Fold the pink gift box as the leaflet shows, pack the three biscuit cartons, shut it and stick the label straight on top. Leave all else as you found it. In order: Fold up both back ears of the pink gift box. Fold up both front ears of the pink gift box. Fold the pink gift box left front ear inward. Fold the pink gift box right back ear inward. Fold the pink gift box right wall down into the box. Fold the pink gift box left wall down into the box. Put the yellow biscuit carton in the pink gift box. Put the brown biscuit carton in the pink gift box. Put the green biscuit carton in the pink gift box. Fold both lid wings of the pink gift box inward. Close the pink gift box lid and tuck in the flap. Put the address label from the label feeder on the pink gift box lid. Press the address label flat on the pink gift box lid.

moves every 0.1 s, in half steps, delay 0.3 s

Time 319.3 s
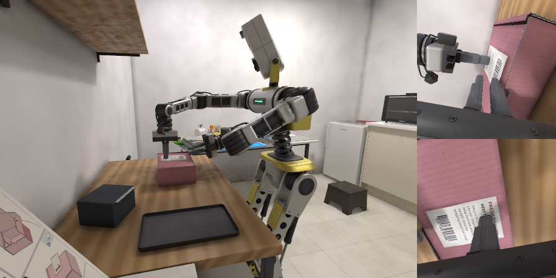C511 R450567475500600500403500476000e486503537 L476560477405522477522597505013e523536418

R531476508 L497490416501500492500
R550488513 L493492415501500494500
R560500517 L491494417501500494500
R554508514e498492532 L489494417501500492500e549460430
R531516508 L485496416501500492500e552458436
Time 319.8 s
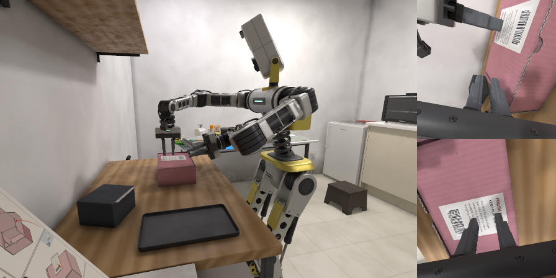C511 R456563477500600500403500476028e486500542 L477557454407529478528596507013e533528395

R510520502 L487498428501500494500e548466450
R500522500 L493498460
R498518500 L498500487
R500510500
hold
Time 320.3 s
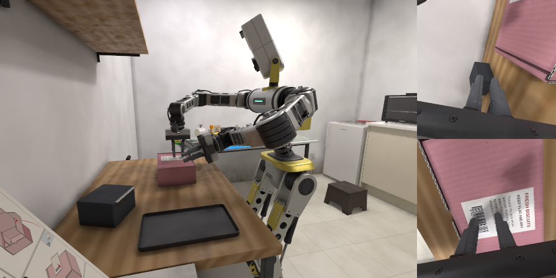C511 R463568478500600500403500476028e485500546 L474556435409534478533594508013e545519380

hold
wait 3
L498500502
hold
L498500500
hold
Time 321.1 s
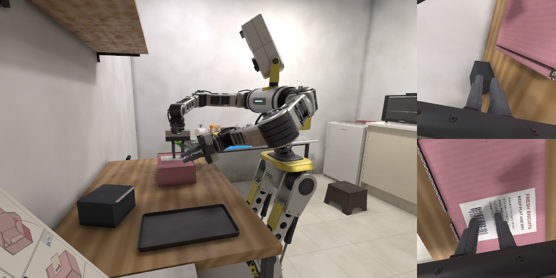C511 R463568478499600500403499476028e485500546 L474556435409534478533594508013e545519380

hold
R499474506 L497500483500500500540
R498442512 L494498468500500500540
R494426521 L495496462500500500540
R494432531500500500540 L494496464500500500517
R490442545500500500540e507464540 L494498464
R486448554500500498534e508470544 L494498464
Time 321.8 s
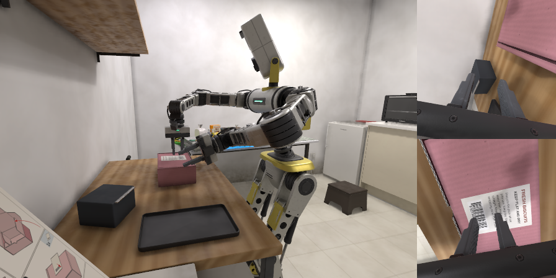C511 R463560480500600500403500476028e486496549 L472556430409534478533594508064e549518377

R485458562 L495496462
R484466566 L496498467
R483476570 L498498479
R486480567
R491490541
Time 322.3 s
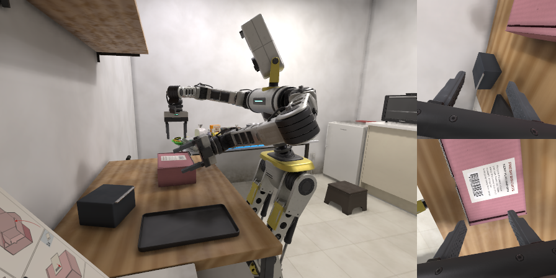C511 R460545494500600500403500476071e488490563 L471555420409534478533594508070e556515372

hold
R500500500
R500500500
hold
hold
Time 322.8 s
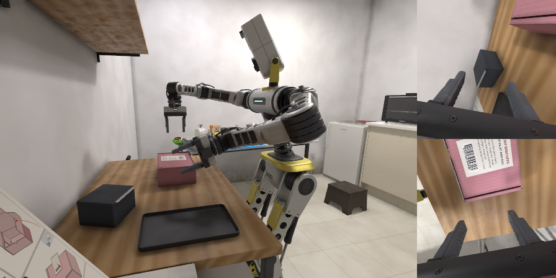C511 R457542505500600500403500476071e490489570 L471554419409534478533594508070e557515372

hold
hold
hold
hold
hold
